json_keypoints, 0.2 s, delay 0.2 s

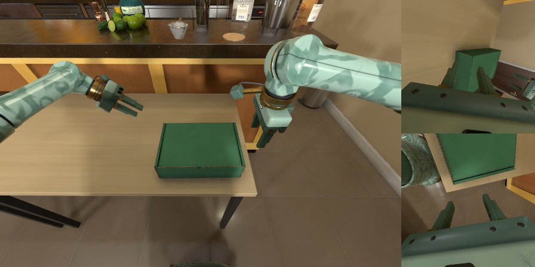R 467 -165 203, 7 0 -100, 100 1 7, 62. L 627 243 154, 9 -73 -68, -11 -69 72, 40. Base. Head 0 49. Camera 177 0 533, 66 0 -75, 0 -100 0
{"right": {"points": [458.6, -164.1, 323.0, 425.7, -165.1, 200.6, 507.4, -164.2, 206.0]}, "left": {"points": [617.2, 329.7, 236.3, 624.1, 222.1, 175.8, 630.8, 263.3, 132.9]}, "base": [0.0, 0.0, 0.000], "head": [0.000, 0.848]}

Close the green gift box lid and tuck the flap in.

{"done": true}
